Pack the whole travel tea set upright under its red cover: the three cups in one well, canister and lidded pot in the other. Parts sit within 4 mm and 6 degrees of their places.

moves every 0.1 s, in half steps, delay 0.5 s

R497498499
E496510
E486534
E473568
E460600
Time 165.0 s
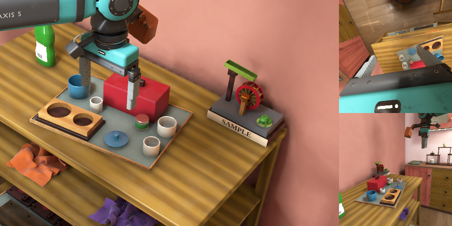C539 R484680484500600500417500556110

E453619
E452620
E459603
E473569
hold
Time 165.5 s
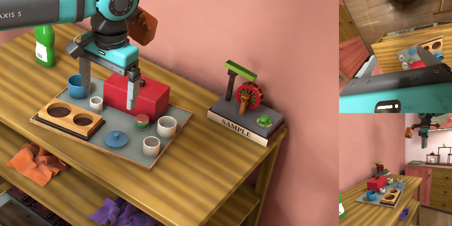C539 R484681484500600500417500556110

hold
hold
hold
hold
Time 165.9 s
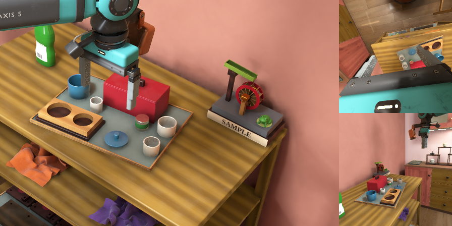C539 R484681484500600500417500556110

hold
R499500503500500500460
R504504509502498499460
R512518525503496498460
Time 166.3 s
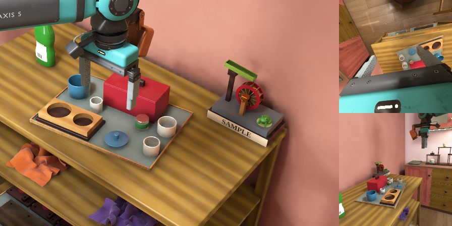C539 R484681484500600500417500556110

R524534542505492497500
R535550563508488497500
R544560579511486495460
R548566585513484494480
R549568587513484495500
R549568587511484496500
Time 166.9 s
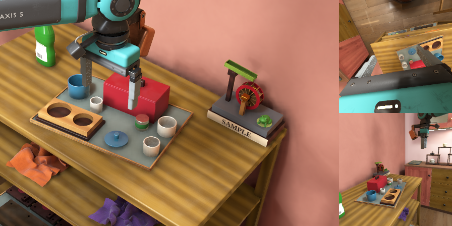C539 R485682486500600501417500555110

R549568590512484494500
R548568590513486494500
R548568590513484494500
R549568588513484494500
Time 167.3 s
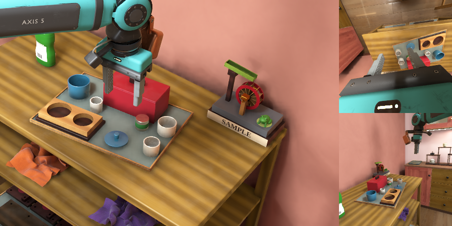C539 R494694501503600507412499547064

R550568588513484495500
R550568588513484495500
R549568587513484494500
R545572584511486494500
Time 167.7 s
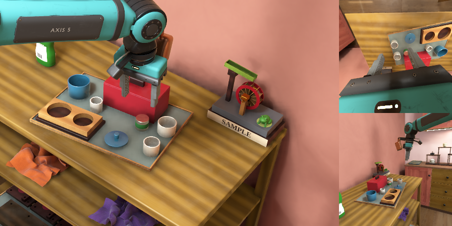C539 R502705515504599513408499539064

R543572577511486495500
R533570564509488496500
R525562545509490496500
R511544524
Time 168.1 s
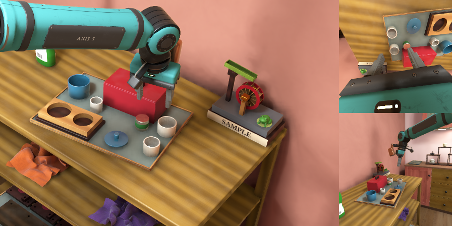C539 R512720534505597522404498529064

R504524509
R498508502502498500500
hold
hold
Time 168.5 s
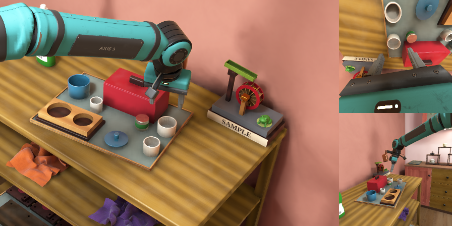C539 R519732546505596528402499521064

hold
hold
hold
R496494501
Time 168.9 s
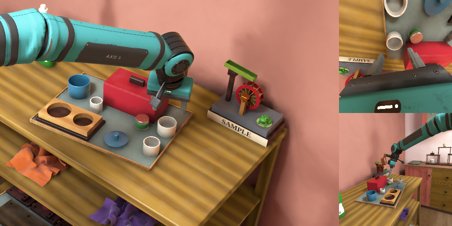C539 R521738549506595530402500519064

hold
R496494499
hold
R498496498
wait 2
R498502500
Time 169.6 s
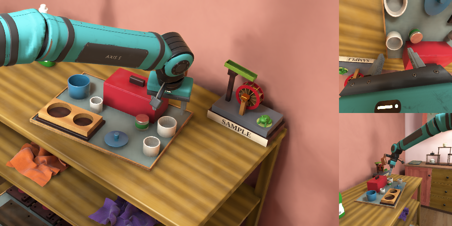C539 R521738549505595531402500518064

R498510500
R498532500
R500548498
R498558498
R498554498
R498538500500500498500
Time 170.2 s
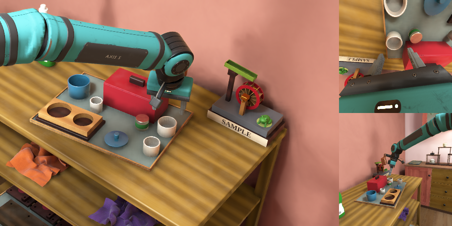C539 R521738549505595531402500518064

R498522500
R498508498
hold
hold
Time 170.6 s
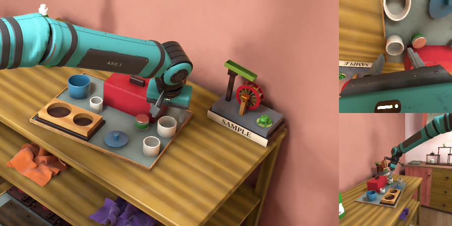C539 R521746549505595531402500518064

R498496500500500500484
hold
hold
hold
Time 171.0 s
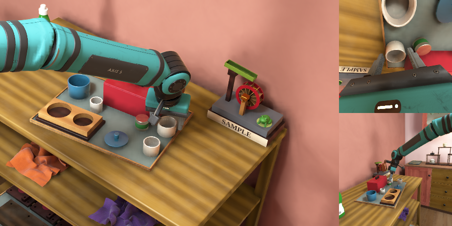C539 R521752549506595530402500518064

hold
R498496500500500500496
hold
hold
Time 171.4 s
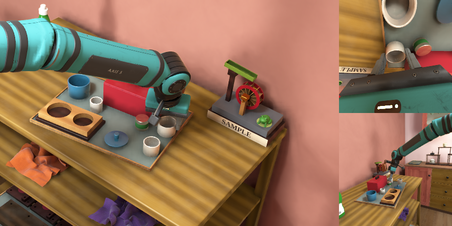C539 R521752549506595530402500518051

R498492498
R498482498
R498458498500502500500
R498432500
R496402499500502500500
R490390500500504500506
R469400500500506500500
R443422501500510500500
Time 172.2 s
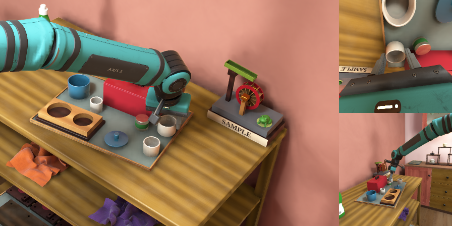C539 R521750549506595530402500518051

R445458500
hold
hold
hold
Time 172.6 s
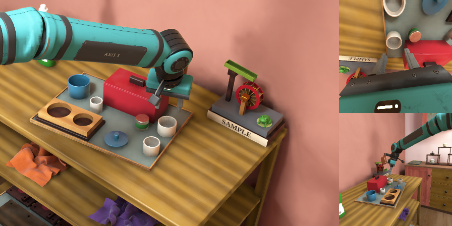C539 R520734549506595530402500520048

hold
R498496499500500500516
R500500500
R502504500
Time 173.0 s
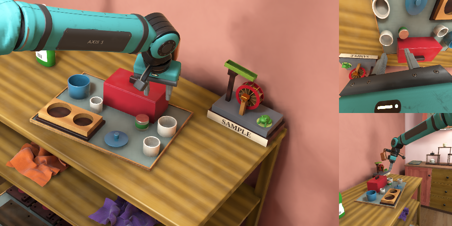C539 R513726549508595530403500524048

R512518499500496500500
R520532499
R531552501500492500500
R535564502500492500500
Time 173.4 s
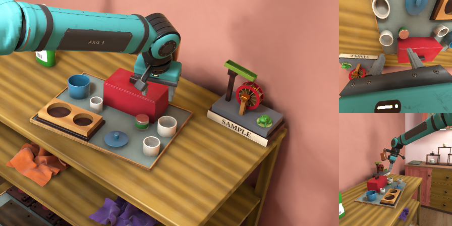C539 R513727549507595530403500524064

R529564500
R518554498502496498500
R508534498
R502518500
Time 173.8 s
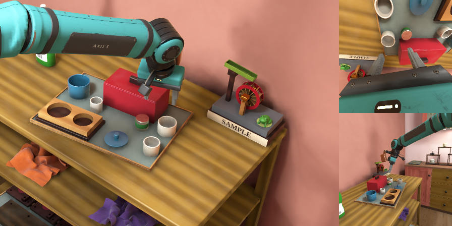C539 R516732549506595530402500522064

R500504500500500500500
R498500500
hold
hold
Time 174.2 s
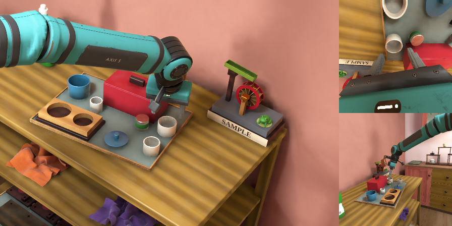C539 R521743549506595531402500518064

R498500500
R498504500
R498514500
R498524500
R498530498
R498530498
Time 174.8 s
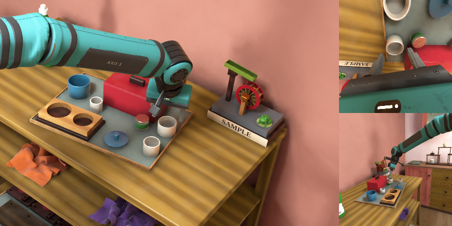C539 R521744549506595531402500518064

R498520498
R496512501
hold
hold
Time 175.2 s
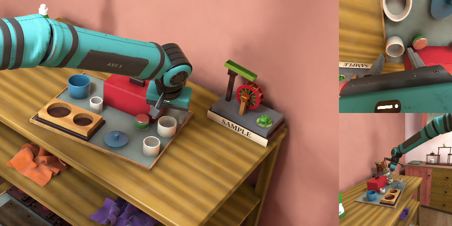C539 R521747549506595530402500518064

hold
R500496498500500500484
hold
hold
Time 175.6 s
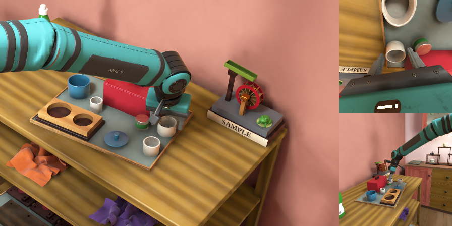C539 R521751549506595530402500518064

hold
hold
hold
hold
R496498501500500500496
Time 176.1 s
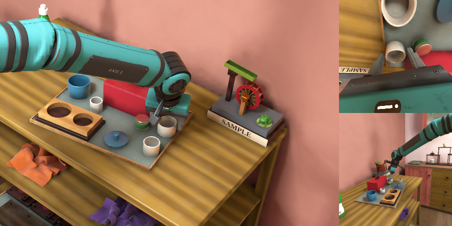C539 R521752549506595530402500518064

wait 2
R498492500
R498482500
R498458498
R498432498
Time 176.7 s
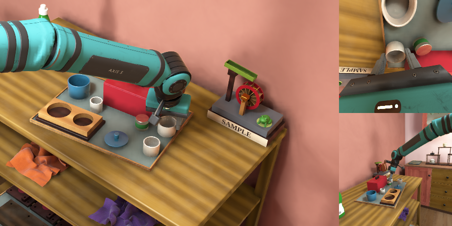C539 R521752549506595530402500518051

R498402498500502498500
R492388500500504500500
R469398500500508500500
R441420499500510500500
R410462499500512498500
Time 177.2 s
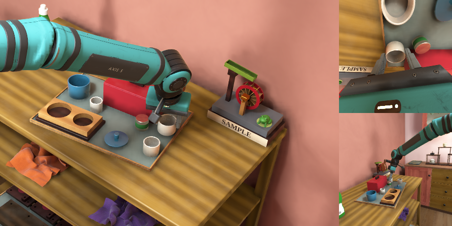C539 R521748549505595530402500518051

R391494498500514500500
R378518500500516500500
R375524499500516500500
R374526497500516500500
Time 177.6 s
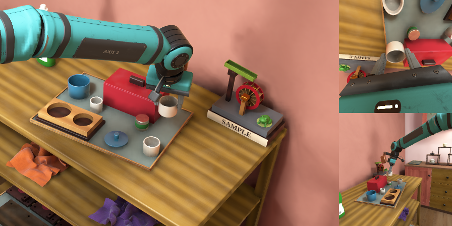C539 R520732549506595530402500521051

R375524497500516500500
R376526498500516500500
R379526498500514500500
R397534498501514502500
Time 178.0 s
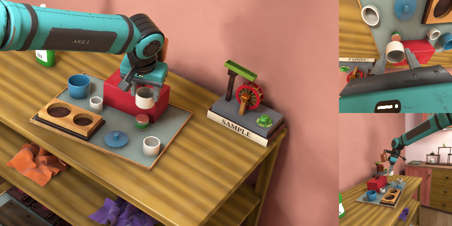C539 R502729549509595529404500529051

R420536498501512502500
R453532498
R477522498
hold
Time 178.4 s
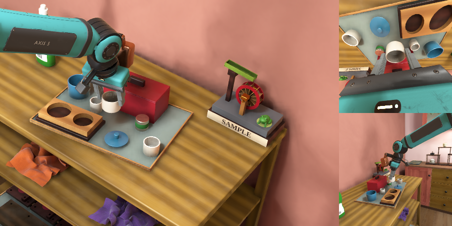C539 R479734549513595528408501539051

hold
hold
hold
hold
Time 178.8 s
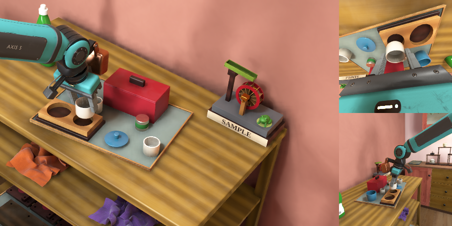C539 R464740549514595527411500546051

hold
R499498498
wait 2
R499502498
R502506499
R502514499
R500518500
R499524498
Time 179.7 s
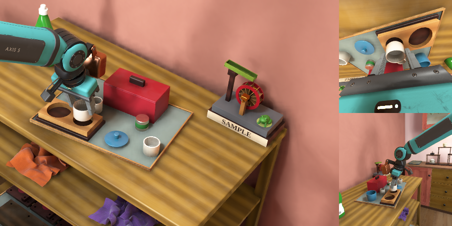C539 R463742549514595527411500546051

R499526498
R499522498
R499514498
R497506499
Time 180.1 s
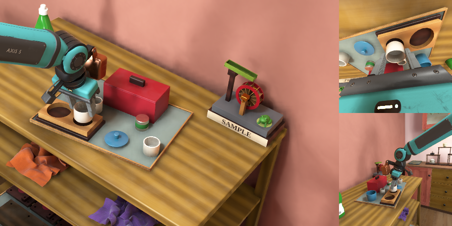C539 R464744549514595527411500546051

hold
hold
R499500498500502500510
R499500498500502500507
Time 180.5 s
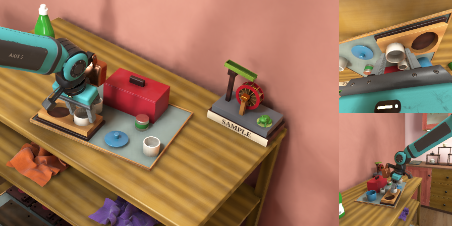C539 R464749549514595527411500546051

hold
hold
R499494498
R500490500
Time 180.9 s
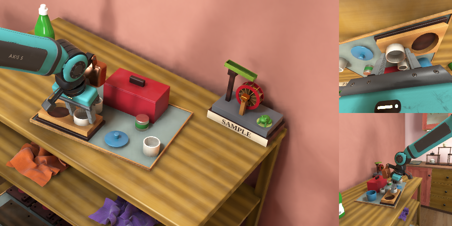C539 R464749549514595527411500546051

R500476500
R502458499
R518442491500504500500
R545438479500510500500
R577454466500516500497
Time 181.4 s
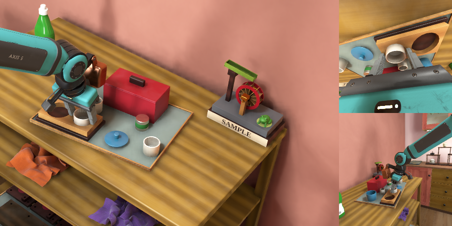C539 R464749549514595527411500547058

R601474455500518500500
R614496449497518499500
R618508447497518499500
R617514448499518498500
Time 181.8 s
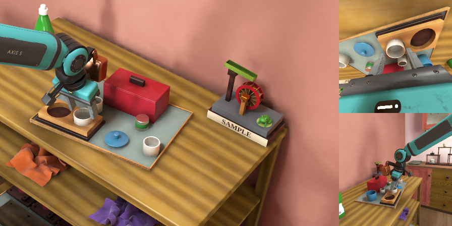C539 R464743548515595527412500547058

R616516449500520500500
R608518451499518498500
R594520458499516498500
R569518467499512498500
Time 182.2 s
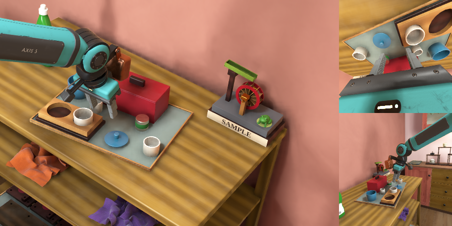C539 R483738540517595525418500557055

R541512482499508499500
R517508492
hold
hold
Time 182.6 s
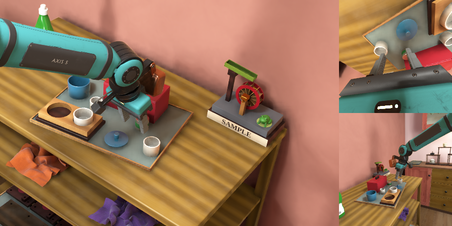C539 R502741532519596523424499565055

hold
hold
hold
hold
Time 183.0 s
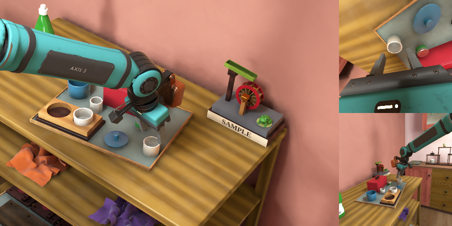C539 R512744528520596521428500569055

R497496500
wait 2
R497502500
R497508500
R496520501501500501500
R496526501
R497524500
R497516500
hold
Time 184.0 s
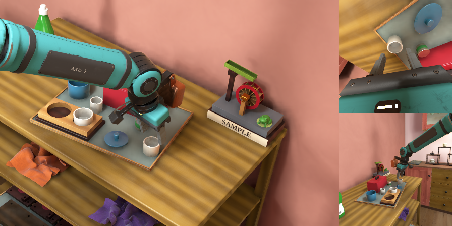C539 R512744528521596521428500569055

hold
hold
R499498499500500500484
hold
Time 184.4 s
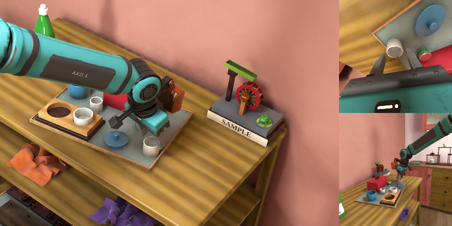C539 R511749528520596521428500569055

hold
hold
hold
R497498500499500499495
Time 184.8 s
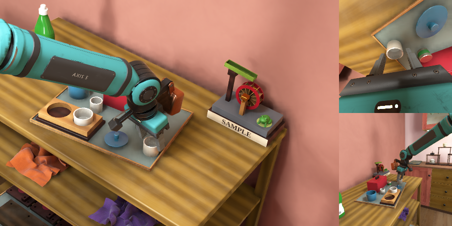C539 R511750528520596521428500569055

hold
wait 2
R499492499
R497486500
R490466504
